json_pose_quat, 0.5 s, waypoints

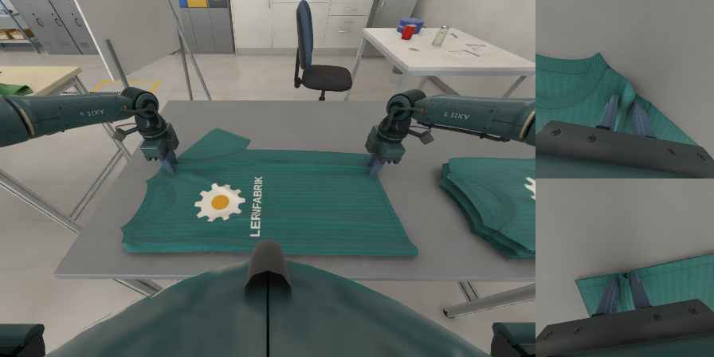R 541 -319 815, 0 0 -100, -100 1 0, 23. L 554 298 814, 0 -1 -100, 100 0 0, 24. Base. Head 0 49. Camera 107 0 1262, 66 0 -75, 0 -100 0
{"right": {"position": [0.541, -0.319, 0.815], "rotation": [0.001, 0.705, -0.709, -0.001], "gripper": 0.023}, "left": {"position": [0.554, 0.298, 0.814], "rotation": [0.004, 0.708, 0.706, -0.002], "gripper": 0.024}, "base": [0.000, 0.000, 0.000], "head": [0.001, 0.849]}

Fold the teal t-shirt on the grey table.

{"right": {"position": [0.535, -0.319, 0.811], "rotation": [0.002, 0.704, -0.710, 0.000], "gripper": 0.014}, "left": {"position": [0.548, 0.298, 0.812], "rotation": [0.005, 0.710, 0.704, 0.001], "gripper": 0.014}}
